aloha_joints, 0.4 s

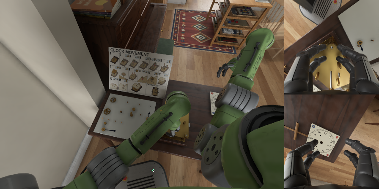R joints 46 28 61 20 55 -142 9, 461 -594 204, 0 0 -100, 100 0 0, 69, tips 18 -43 146, 18 43 147, -18 43 147, -18 -43 147. L joints -61 -12 83 34 50 -135 -37, 294 -190 115, 0 0 -100, 85 52 0, 27, tips 19 22 147, 18 -22 146, -18 -22 146, -18 21 146. Torso joints 694. Base. Camera 103 -19 750, 55 -12 -82, -21 -98 0
[-1.069, -0.204, 1.457, 0.600, 0.874, -2.351, -0.652, 0.22, 0.019, 0.022, 0.147, 0.018, -0.022, 0.146, -0.018, -0.022, 0.146, -0.018, 0.021, 0.146, 0.805, 0.494, 1.073, 0.352, 0.968, -2.477, 0.163, 0.55, 0.018, -0.043, 0.146, 0.018, 0.043, 0.147, -0.018, 0.043, 0.147, -0.018, -0.043, 0.147, 0.694, 0.000, 0.000, 0.000]

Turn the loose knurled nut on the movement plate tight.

[-1.036, -0.259, 1.529, 0.571, 0.863, -2.330, 0.245, 0.22, 0.019, 0.021, 0.147, 0.018, -0.022, 0.146, -0.018, -0.022, 0.146, -0.018, 0.021, 0.146, 0.805, 0.497, 1.077, 0.347, 0.972, -2.481, 0.166, 0.55, 0.018, -0.043, 0.146, 0.018, 0.043, 0.147, -0.018, 0.043, 0.147, -0.018, -0.044, 0.147, 0.692, 0.000, 0.000, 0.000]
